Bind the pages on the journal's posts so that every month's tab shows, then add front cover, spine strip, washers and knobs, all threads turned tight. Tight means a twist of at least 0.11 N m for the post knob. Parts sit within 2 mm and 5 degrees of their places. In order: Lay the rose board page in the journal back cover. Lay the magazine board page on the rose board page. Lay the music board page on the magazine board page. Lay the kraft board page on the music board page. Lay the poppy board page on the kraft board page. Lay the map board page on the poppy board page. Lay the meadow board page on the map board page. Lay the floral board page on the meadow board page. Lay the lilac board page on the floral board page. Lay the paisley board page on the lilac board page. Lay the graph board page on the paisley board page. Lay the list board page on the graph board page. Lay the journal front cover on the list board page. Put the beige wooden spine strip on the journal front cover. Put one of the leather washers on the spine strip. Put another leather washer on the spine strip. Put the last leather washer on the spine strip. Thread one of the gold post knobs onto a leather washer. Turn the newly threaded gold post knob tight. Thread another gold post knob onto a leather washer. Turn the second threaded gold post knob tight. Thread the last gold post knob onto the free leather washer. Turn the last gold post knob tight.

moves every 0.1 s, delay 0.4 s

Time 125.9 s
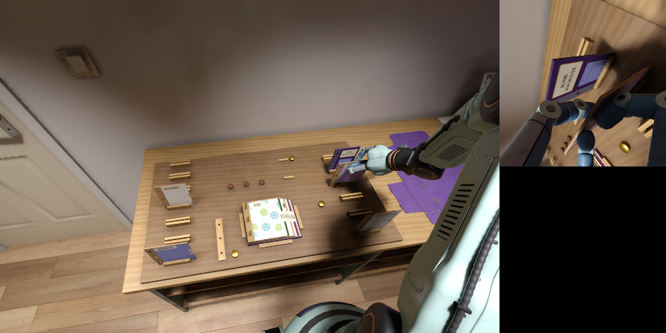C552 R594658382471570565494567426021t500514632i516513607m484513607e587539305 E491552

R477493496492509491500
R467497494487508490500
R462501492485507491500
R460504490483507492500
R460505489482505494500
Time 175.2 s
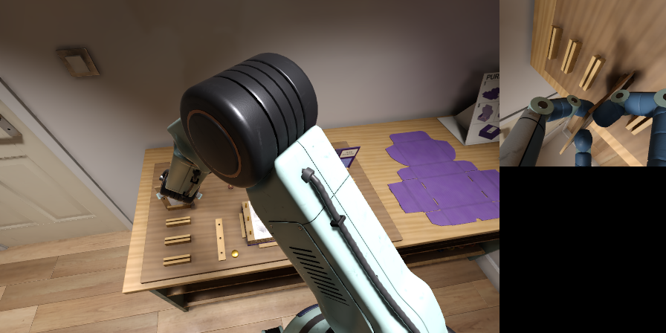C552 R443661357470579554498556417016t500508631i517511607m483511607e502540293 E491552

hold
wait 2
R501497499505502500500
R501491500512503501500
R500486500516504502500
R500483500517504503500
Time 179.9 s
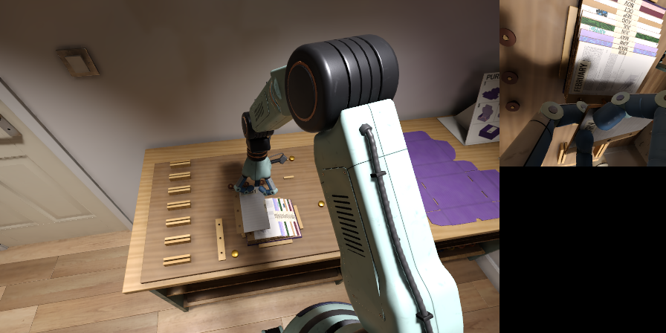C552 R505666352501597477487477403022t500517628i516512606m484511606e528543313 E491552

R466486501519499500500
R466487501518498501500
R466488502518498501500
R466488503518498502500
R465488503519497503500
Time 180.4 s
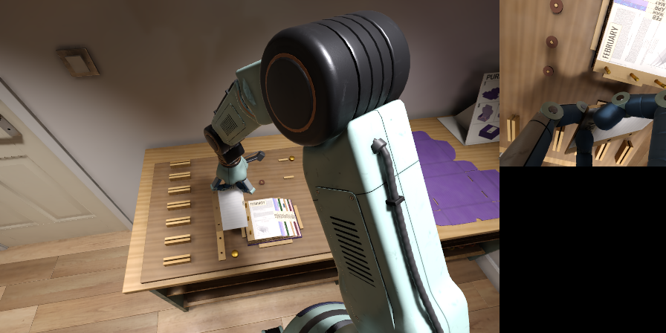C552 R487658353505599512488512401022t500517628i516512606m484511606e520533299 E491552

R466489503519496504500
R467489503518496504500
R468490504518496505500
R471492504518496505500
R474493503518496506500
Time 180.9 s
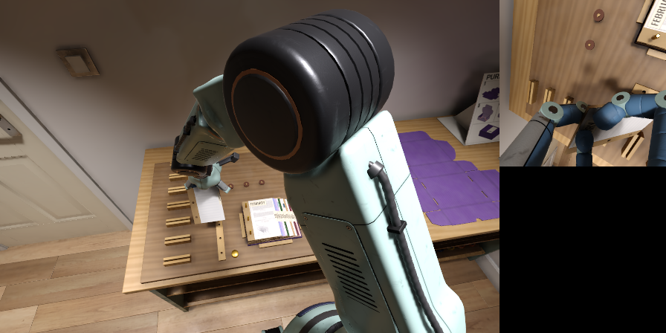C552 R469651355500590544492544411022t500517628i516512606m484511606e513530290 E491552

R476494502518496506500
R479496502517495507500
R483497502517495507500
R486498502517495508500
R489500501516494508500
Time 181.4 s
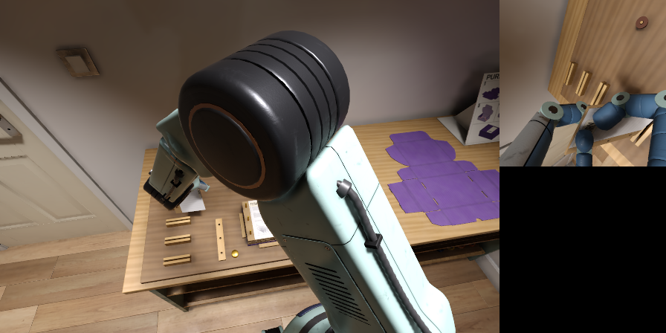C552 R453646358489570571492570429022t500517628i516512606m484511606e505532285 E491552

R494503500514494507500
R497510500508496505500
R499516500
R501512500
hold
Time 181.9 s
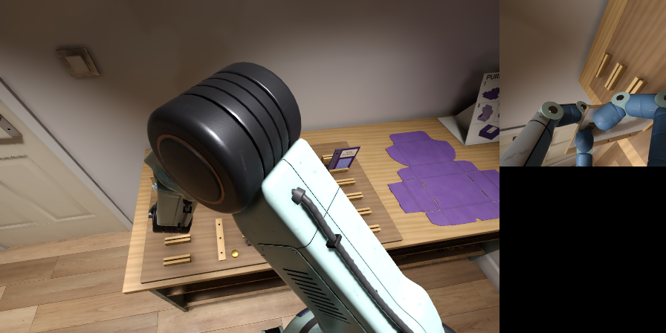C552 R445644359474544586488587452022t500517628i516512606m484511606e497539286 E491552

hold
R500500500
hold
R499503500501500501500
R499505499
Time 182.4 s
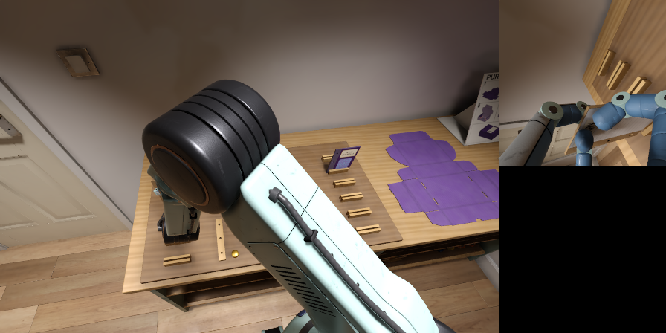C552 R444648359470539587486589456022t500517628i516512606m484511606e493544289 E491552

R499506499501501501500
R499505500
R499505500
R500506500
R500500500
hold
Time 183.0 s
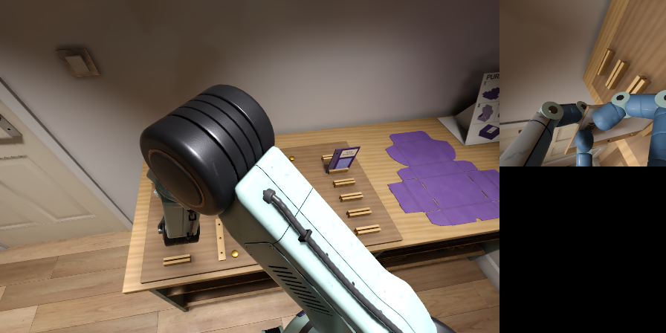C552 R444650358470537588485589457022t500517628i516512606m484511606e492546289 E491552

hold
hold
hold
hold
hold
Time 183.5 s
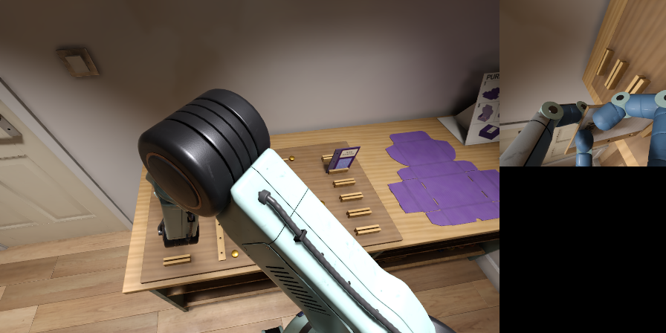C552 R443651358471537588484589457022t500517628i516511605m484511606e491547289 E491552

R500499500
R500497501
R500499501
R500502501
R500504500
R500505499
R500500500
hold
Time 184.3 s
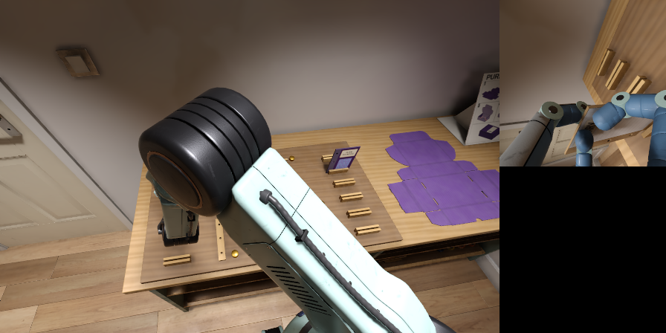C552 R443651359471537588484589457022t500517628i516511605m484511606e491547289 E491552

hold
hold
hold
hold
R500500499
